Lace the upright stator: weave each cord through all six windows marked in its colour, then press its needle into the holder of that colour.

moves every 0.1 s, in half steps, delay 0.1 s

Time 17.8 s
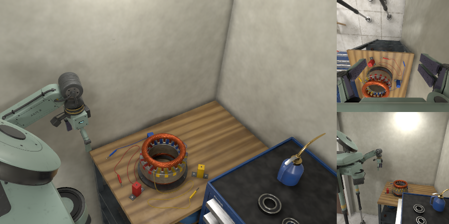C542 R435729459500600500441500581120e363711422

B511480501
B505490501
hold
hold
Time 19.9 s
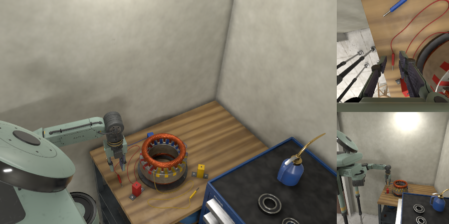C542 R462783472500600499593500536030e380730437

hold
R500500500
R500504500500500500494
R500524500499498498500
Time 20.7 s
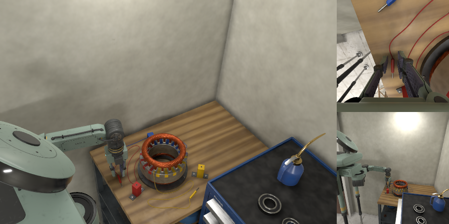C542 R463792472500600500593500536023e379735437

R500506500
hold
hold
hold
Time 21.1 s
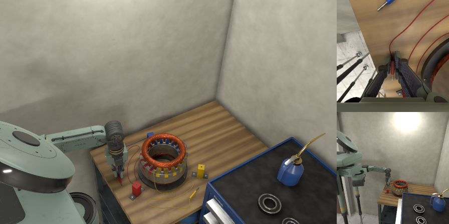C542 R463793472500600500593500536008e379736437

R501500502
R501476504
R500444513500496500500e507464502
R501418543500486500500e516450510
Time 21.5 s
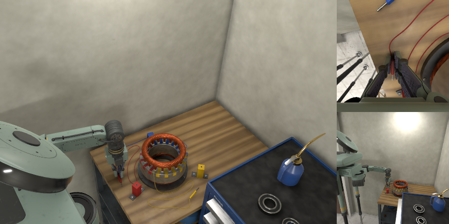C542 R463790473500600500593500536008e380733437

R507408577500474500500e533450525
R516416601500466500500e553454539
R527430612500460500500e568458548
R547454614501458502500e581468555
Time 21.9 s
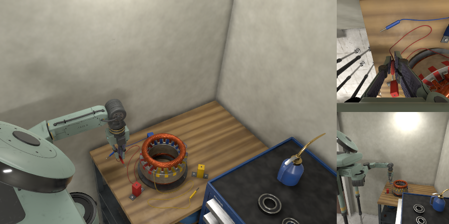C542 R465772489501600499584500554008e390723445

R562476610503456500500e595478559
R566498578503464500500e583488548
R558510543503474500500
R534510516
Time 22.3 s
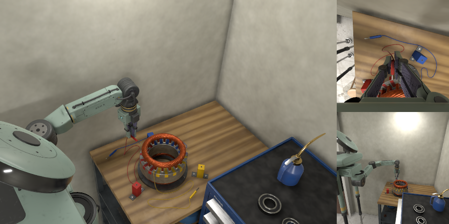C542 R477768508500600499566501575008e406720455

R512504505503496500500
R500502500
hold
hold
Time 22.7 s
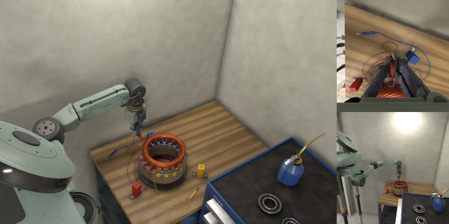C542 R479769509500600500564500577008e407720456

hold
hold
R525500477500502500500
R548498458500504500500
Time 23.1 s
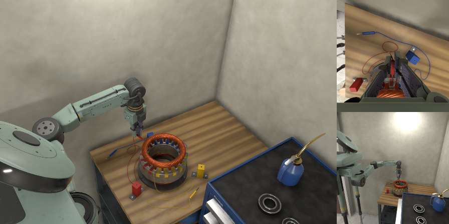C542 R479769509500600500564500577008e408720456

R547498459500504500500
R527500476e510494502
R511502488
R506502495499500498510
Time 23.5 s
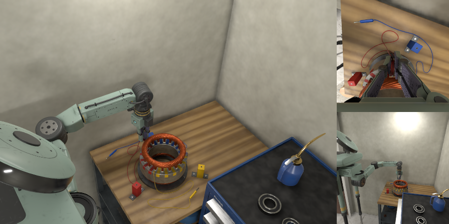C542 R488769502500600500565500576008e410720457

R503500497500502500506
hold
hold
R500500503499500498500
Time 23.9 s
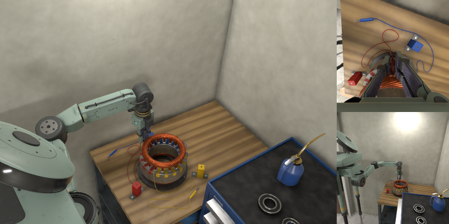C542 R488769502500600501566500576013e410720457

R484500518
R467500529
R465498521
R480498498
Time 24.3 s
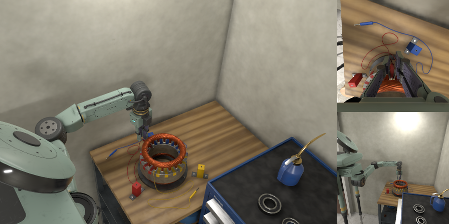C542 R484769505500600500566500576014e409721456

R500500484e493492495
R513502481
R513500487
R508494494
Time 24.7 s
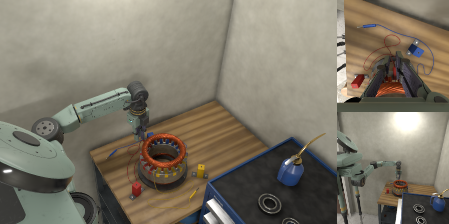C542 R484769503501600500566500576014e407720455

R507472505
R513448510
R526436494503500503500e530462502
R537440472504500505503e530456499
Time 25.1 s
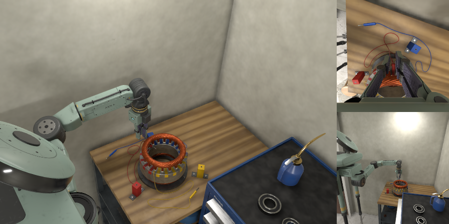C542 R486761503500600500565500576014e411716456

R550456454505502506500e534462501
R558482445505502506500e537474504
R566502441505502506500e542482507
R562518444505500506500e540490508
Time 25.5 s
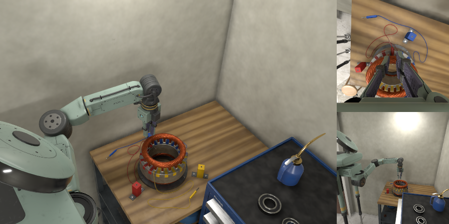C542 R497754494496600504566500575017e419709457

R537554467504500505500e523512512
R512580490503502503500e503530513
R498560501
hold
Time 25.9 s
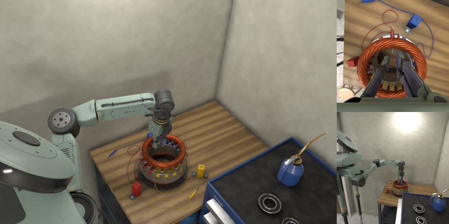C542 R504766488492599507567500574017e421713459

R499502498
R500500500
hold
hold
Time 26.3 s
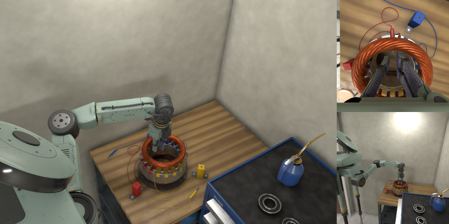C542 R503767488493600507567500574017e421713459

hold
R498500501
hold
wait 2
R500510503501494502500
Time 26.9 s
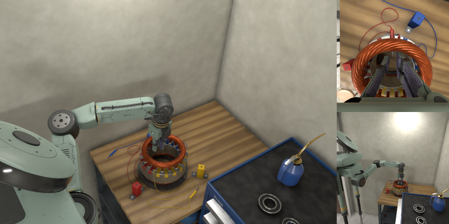C542 R503767488493600507567500574017e421713459

R500520503501488502483
R500518503
R501508502
hold
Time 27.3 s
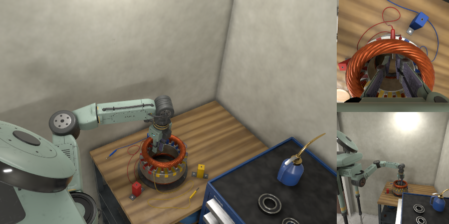C542 R503770489492599507563500578011e421714459

hold
hold
R502500499
R511498485500508500500
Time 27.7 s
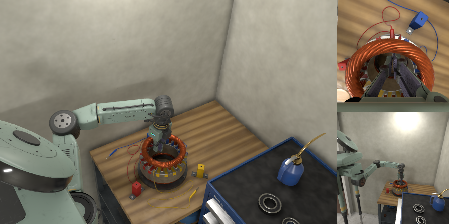C542 R503770489492599507563500578003e422714459

R524496470500516500500
R534496462500514500500e523492502
R538498464500504500500e528490503
R534500472500490500500e529492504
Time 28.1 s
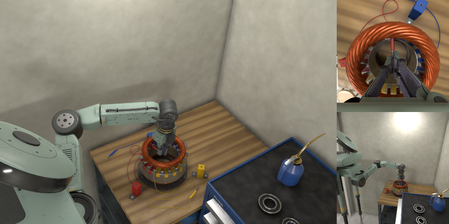C542 R510769482492599508569500573003e426713460

R526500478499480498500e524494504
R518500488499470498500e520494502
R512500498500466500500e516494500
R504500505500466500500e510494500
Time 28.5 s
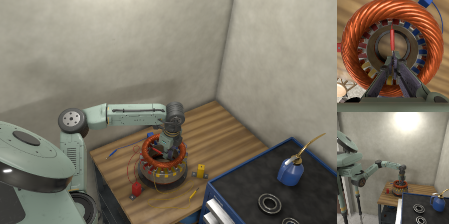C542 R514769479491599506554500584003e430712461

R498500507500468500500
R497500505500478500500
R498500501
hold
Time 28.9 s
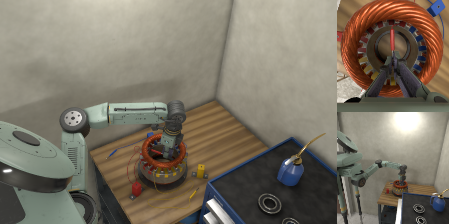C542 R514769480490599504540500592003e431711461

hold
R466500512
R435500525
R432500527e440502487
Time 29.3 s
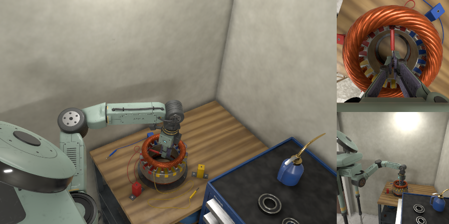C542 R507769482491599504540500592003e425712460

R451502519e459498487
R475504510
R491502505500500500510
R498500501500500500507
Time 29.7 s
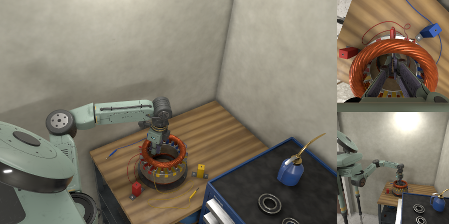C542 R501770485491599504540500592006e419712458

hold
hold
R500496500
R506470498
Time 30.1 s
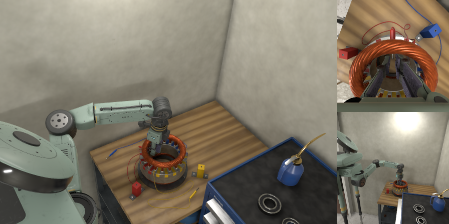C542 R501769485491599504540500592013e419712458

R509440498
R501428502499500496500e501470489
R484438505496498493509e483476486
R456458518495498491500e455494483
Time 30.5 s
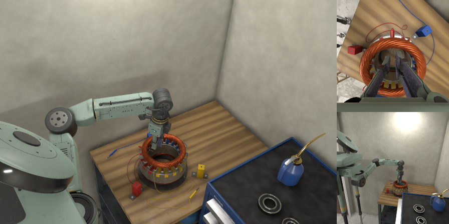C542 R500757485493600503539500592014e419707456

R432478527495498488500e435512481
R419500533494498487500e421526477
R426518530494498487500e432534480
R454554520494498489500e448546491
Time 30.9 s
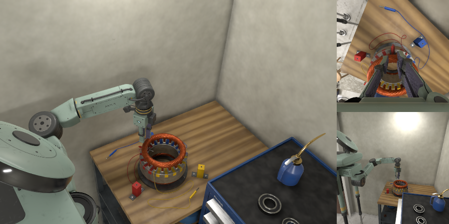C542 R485755491503600500538499592022e405711451

R484578508495498491500e469550500
R500560500
R502526499
hold
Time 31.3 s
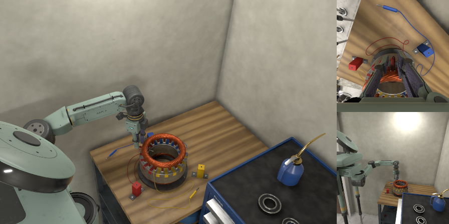C542 R483767492507600497537500593022e400719451

hold
R503510500
R504520499500500500478
R503518500
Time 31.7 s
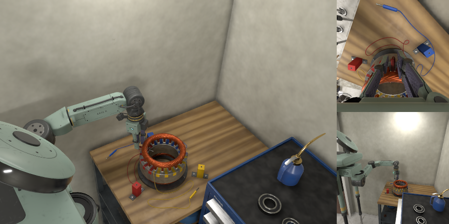C542 R484768492507600497537500593021e400720452

R500508500
R500502500
hold
hold
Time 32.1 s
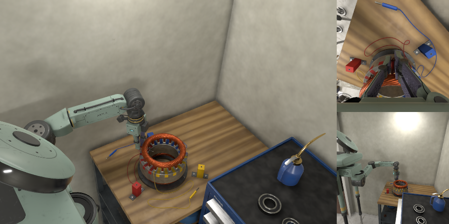C542 R484769492507600498537500593008e400720452

R498500501
R484498505500496500500
R467496514500492500500
R456496518
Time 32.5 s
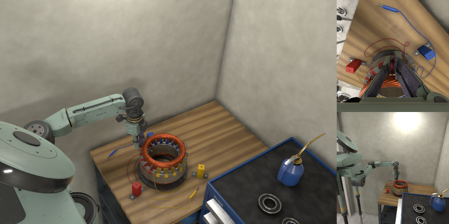C542 R481769493507600498535500594008e398720451

R450498518500496500500e472498482
R454500504500490500500
R463500484500480500500
R474500465501470502500
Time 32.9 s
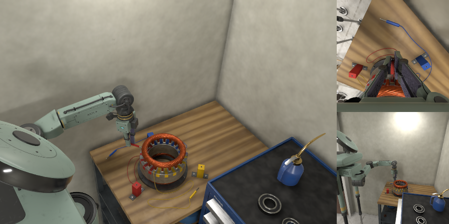C542 R472769495507600498529500596008e394720448

R480500454498466501500
R489500449498464501500e473480470
R498500453500466500500
R502500470500480500500
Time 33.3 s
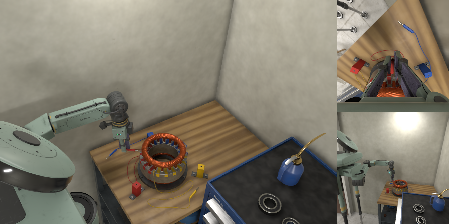C542 R469769485507600500505499600008e387718441

R501500489
hold
hold
R532498497
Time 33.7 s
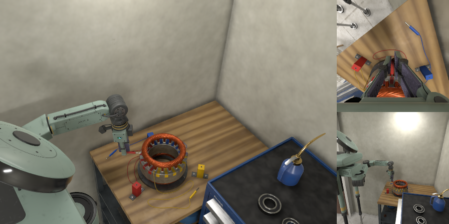C542 R469769483507600500499500600008e386717440

R560498497500498500500
R564500496500498500500
R547502498e531492522
R524502501
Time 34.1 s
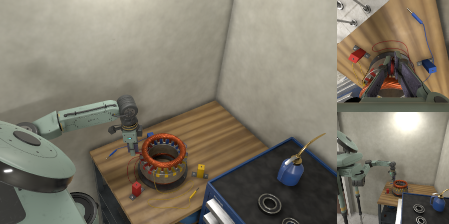C542 R480769482507600500499500600008e394716446

R508502501500500500510
R503502500499500498506
hold
hold
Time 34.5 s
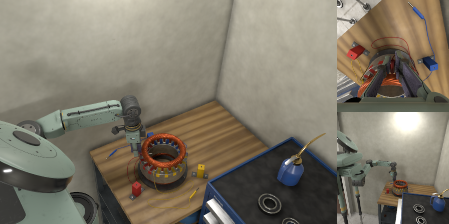C542 R482769482507600500499500600014e394716446

R499494498
R496470501
R494444502501500502500
R501432502501502504500e517460496
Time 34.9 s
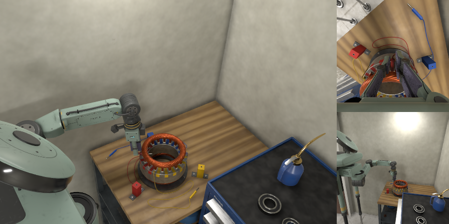C542 R481763482507600500499500600014e395713446

R517438499500504510503e538452505
R547458498500504513500e565458522
R573482497500502516500e588468534
R590502496500502516500e601476538
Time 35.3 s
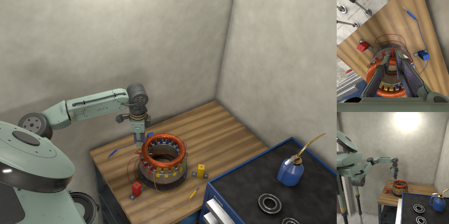C542 R489754482499600500501500600017e407705450

R587518496501504514500e597488537
R552552497502504512500e561510527
R517580499501502507500e524526519
R498562501
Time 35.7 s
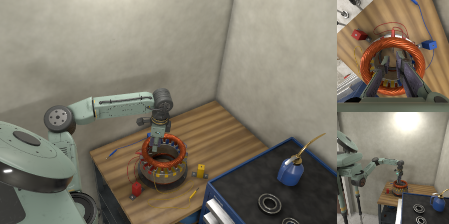C542 R501764482490599500503500600017e421706456

R497524500500500500500
hold
hold
R496512501
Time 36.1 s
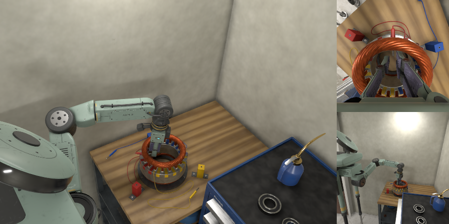C542 R501767482490599500503500600017e420707456

R494522502500498500483
R496518501
R498508501
R500502500
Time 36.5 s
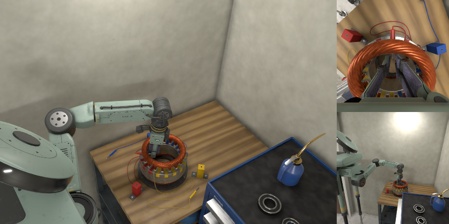C542 R500770482490599500502500600005e419709457

hold
hold
R503500500
R519498498500504500500
